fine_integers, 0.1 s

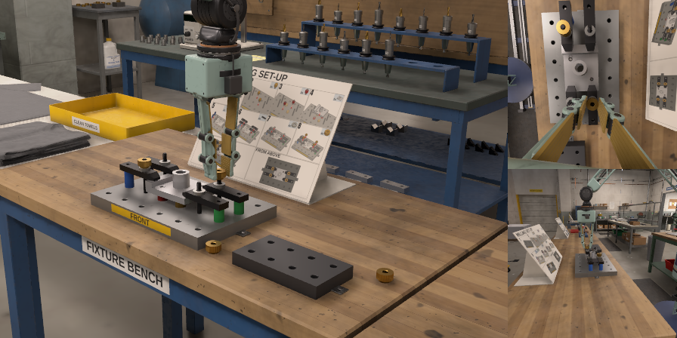R 870 -60 970, 0 0 -100, 98 -18 0, 30. Camera -124 -1056 1436, 70 63 -32, 67 -74 1
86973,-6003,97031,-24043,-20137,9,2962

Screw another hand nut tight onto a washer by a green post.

86977,-5998,96193,-24082,-20167,-32,44
